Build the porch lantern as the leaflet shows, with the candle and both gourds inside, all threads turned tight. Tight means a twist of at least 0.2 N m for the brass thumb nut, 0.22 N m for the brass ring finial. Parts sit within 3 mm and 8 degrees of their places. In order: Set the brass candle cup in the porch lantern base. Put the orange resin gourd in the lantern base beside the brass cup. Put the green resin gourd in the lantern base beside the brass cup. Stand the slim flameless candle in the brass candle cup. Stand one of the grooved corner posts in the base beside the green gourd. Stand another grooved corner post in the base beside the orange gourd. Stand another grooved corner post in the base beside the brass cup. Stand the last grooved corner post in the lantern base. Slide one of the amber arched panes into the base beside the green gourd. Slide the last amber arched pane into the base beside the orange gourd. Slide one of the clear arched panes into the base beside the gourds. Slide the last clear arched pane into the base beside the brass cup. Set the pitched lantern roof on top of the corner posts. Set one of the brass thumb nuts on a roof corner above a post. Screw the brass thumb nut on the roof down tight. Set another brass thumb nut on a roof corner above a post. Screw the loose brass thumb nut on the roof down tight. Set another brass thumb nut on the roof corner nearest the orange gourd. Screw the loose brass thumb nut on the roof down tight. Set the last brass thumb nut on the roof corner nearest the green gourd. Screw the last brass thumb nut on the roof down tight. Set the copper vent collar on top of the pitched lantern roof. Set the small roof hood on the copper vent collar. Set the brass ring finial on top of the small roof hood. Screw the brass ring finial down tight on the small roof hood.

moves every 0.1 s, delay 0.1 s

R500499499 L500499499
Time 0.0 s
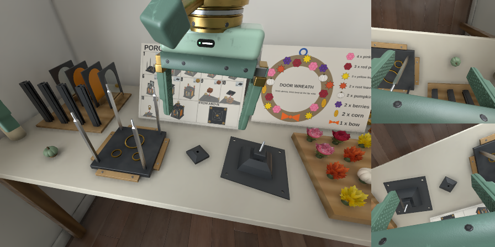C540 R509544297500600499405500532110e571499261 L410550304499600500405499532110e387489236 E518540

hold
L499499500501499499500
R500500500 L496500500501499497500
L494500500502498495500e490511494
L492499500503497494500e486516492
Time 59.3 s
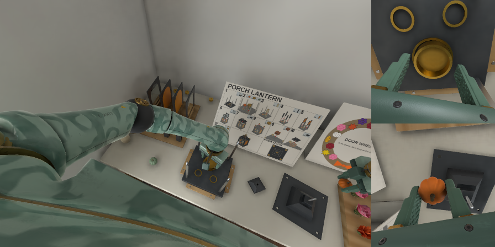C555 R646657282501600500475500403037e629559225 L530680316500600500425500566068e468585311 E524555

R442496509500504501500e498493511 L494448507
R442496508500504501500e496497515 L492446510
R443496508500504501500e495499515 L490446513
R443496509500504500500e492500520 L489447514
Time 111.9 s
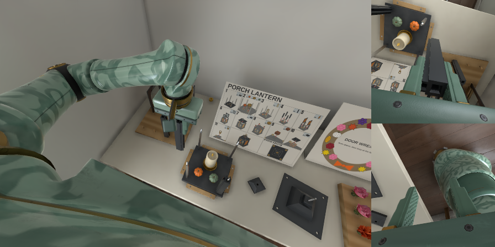C555 R582653216500600500448500414048e632555186 L497602310500600501407500538026e432568323 E524555

L511506484
L505510492500501499500
L501508498
hold
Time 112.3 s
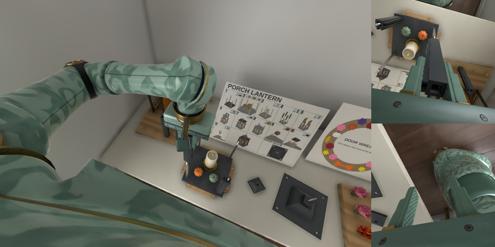C555 R582653216500600500448500414048e632555187 L504605300500600500408500539026e439569324 E524555

hold
hold
L500501499
L500503498
L499504498
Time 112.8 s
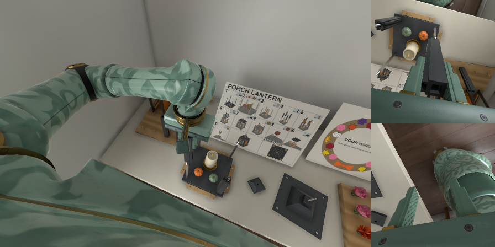C555 R582653216500600500448500414048e632555187 L504606300500600500408500539026e439570323 E524555

L499505498501500501500
L499505498
L500505499
L500505499
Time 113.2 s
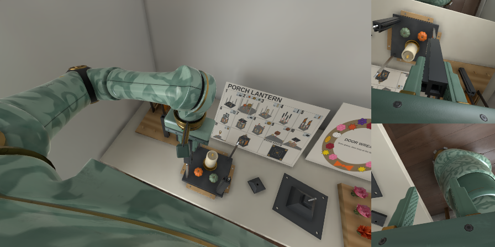C555 R582653216500600500448500414048e632555187 L504608299500600501408499539026e439571323 E524555

L500505499
L500506499
L500506499
L500505500e499509496
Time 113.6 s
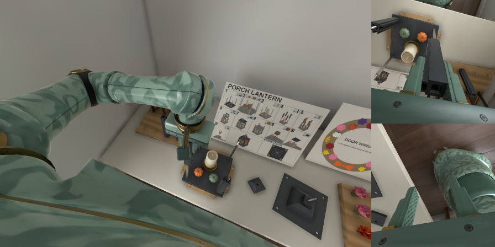C555 R582653216500600500448500414048e632555186 L504610299500600501408499539026e439573322 E524555

L500505500
L499506500
L499505500
L500505500
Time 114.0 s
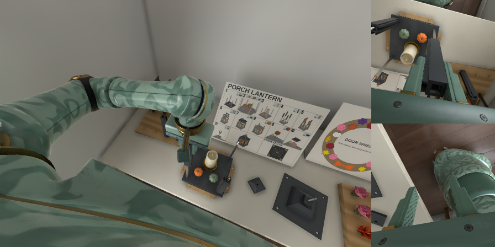C555 R582653216500600500448500414048e632555186 L504613299500600501408499539026e438576320 E524555

L500506500
L500506500
L500505499
L500504499
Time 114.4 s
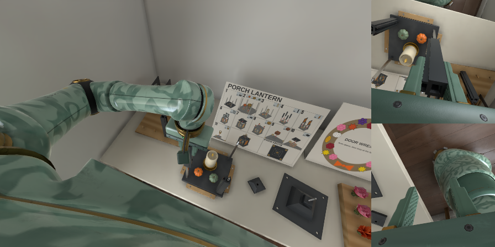C555 R582653216500600500448500414048e632555186 L504615299499600501408499539026e437578319 E524555

hold
hold
hold
L500502500
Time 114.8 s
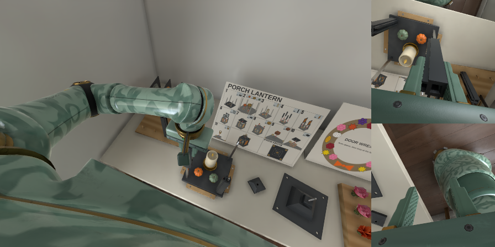C555 R582653216500600500448500414048e632555186 L504616299499600501408499539026e437579318 E524555

L500508500
L500516500
L500526499
L500534499
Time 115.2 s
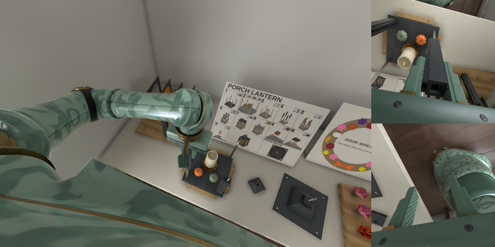C555 R582653216500600500448500414048e632555186 L504621299499600501408499539026e437582316 E524555

L500539499
L500540499
L500541499
L500540499
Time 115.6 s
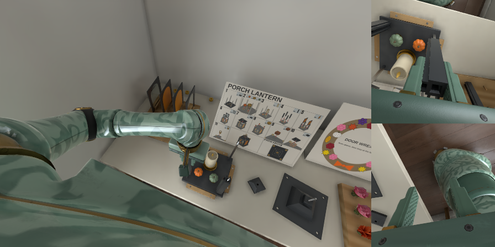C555 R582653216500600500448500414048e632555186 L504638299499600501408499539026e434592307 E524555

L500539499
L500534499500499499500
L501526499
L501516499
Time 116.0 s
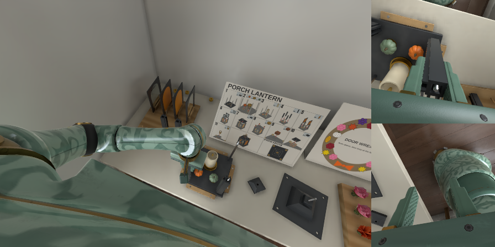C555 R582653216500600500448500414048e632555186 L504652299499600501408499539026e432599299 E524555

L501507499
hold
hold
L500499500500500500500
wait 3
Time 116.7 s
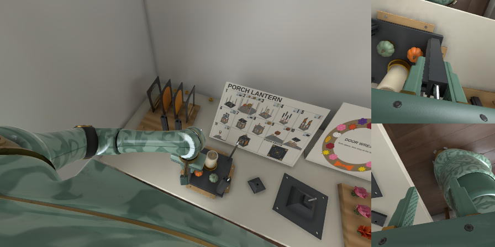C555 R582653216500600500448500414048e632555186 L504656299499600501408499538026e432600298 E524555

L500500500500500500512
hold
hold
hold
L500498499
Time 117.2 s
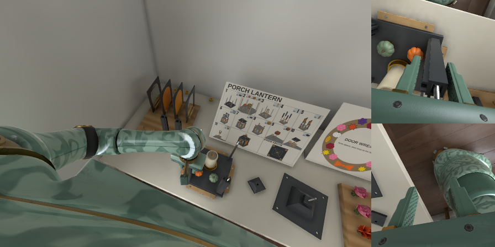C555 R582653216500600500448500414048e632555186 L504656299499600501408499538038e432600298 E524555

L500493499
L500486499
L500474500
L499465500
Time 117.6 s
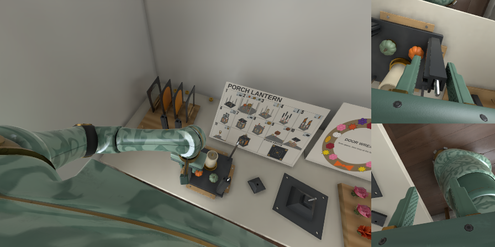C555 R582653216500600500448500414048e632555186 L504652299499600501408499538038e432599299 E524555

L499463501
L498466505500500500506
L494475513
L489486522
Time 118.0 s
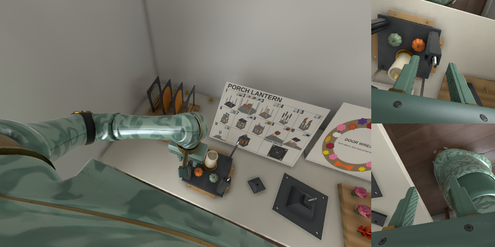C555 R582653216500600500448500414048e632555186 L504639300500600502408499538042e432593305 E524555

L483495534
L479500542499499500504e480491501
L478502546e480493499
L477504548500499500500e483493499
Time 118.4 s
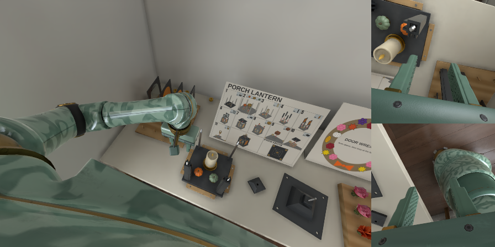C555 R582653216500600500448500414048e632555186 L496635315500600500407500538048e426588308 E524555

L477505548
L476505548501498500500
L477505547
L477505547
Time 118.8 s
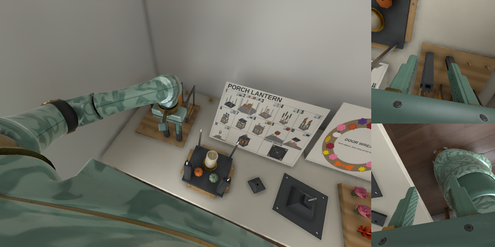C555 R582653216500600500448500414048e632555186 L487637335500600500407500536048e420585308 E524555

L479505544500499500500
L482504537
L488503526
L492501516
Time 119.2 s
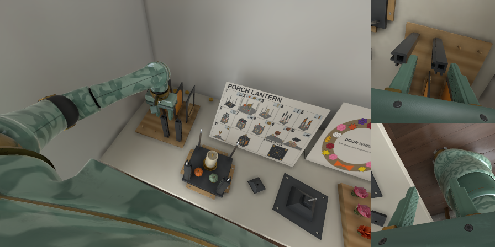C555 R582653216500600500448500414048e632555186 L479639352500600499406500535048e420583310 E524555

L496500507501499500500
L499500502
L500500500
hold
hold
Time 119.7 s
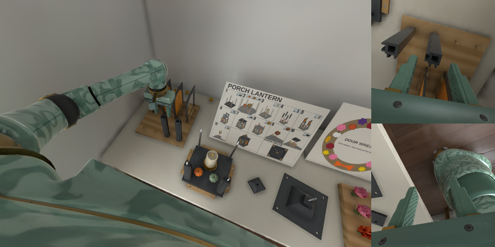C555 R582653216500600500448500414048e632555186 L477639355500600500406500534048e420583310 E524555

L500505500
L500512500
L500520499500501500500
L500524499
L500526500
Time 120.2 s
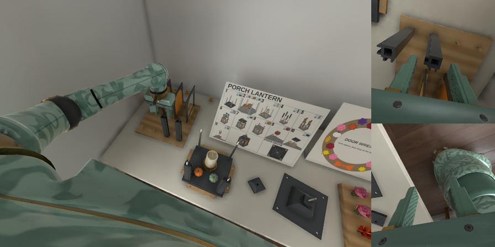C555 R582653216500600500448500414048e632555186 L477644355500600500406500535048e421584310 E524555

L500525500
L500521499501501500500
L500515500
L500508500
